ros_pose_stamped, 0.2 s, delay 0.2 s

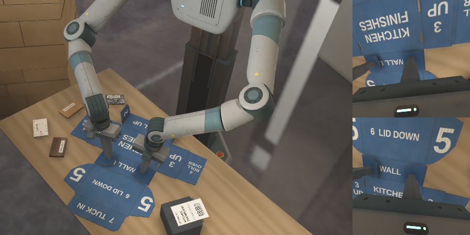R 631 -66 26, -2 16 -99, 13 -98 -17, 0. L 611 85 25, 2 -16 -99, -13 98 -16, 0. Base. Camera 1376 526 1262, -63 -28 -72, -50 86 10
right_pose: {position: {x: 0.6312, y: -0.0658, z: 0.0260}, orientation: {x: -0.994, y: -0.064, z: 0.004, w: 0.083}}
right_gripper: {position: 0.0000}
left_pose: {position: {x: 0.6113, y: 0.0847, z: 0.0254}, orientation: {x: -0.064, y: 0.995, z: -0.082, w: 0.004}}
left_gripper: {position: 0.0000}
base: {forward: 0.0000, left: 0.0000, turn_left: 0.000}

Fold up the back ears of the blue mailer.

right_pose: {position: {x: 0.6297, y: -0.0763, z: 0.0849}, orientation: {x: -0.996, y: -0.065, z: -0.003, w: 0.062}}
left_pose: {position: {x: 0.6108, y: 0.0880, z: 0.0512}, orientation: {x: -0.063, y: 0.996, z: -0.061, w: 0.005}}
base: {forward: 0.0000, left: -0.0001, turn_left: 0.000}
